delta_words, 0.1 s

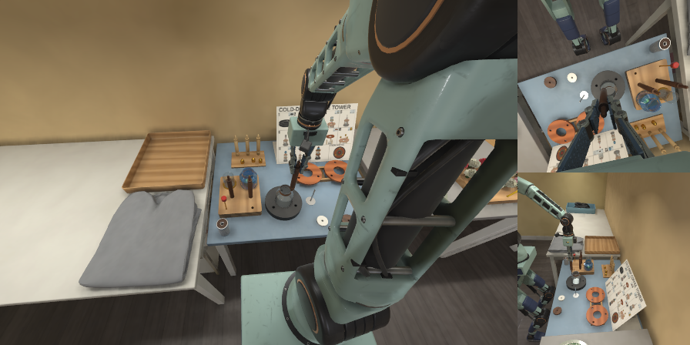R 132 474 422, -1 100 0, -100 -1 -3, 19. Base. Camera 762, 0 76 65, 100 0 0

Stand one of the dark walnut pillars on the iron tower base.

R right 29 down 22 away 2 tipaway 0 close 6 B500500500
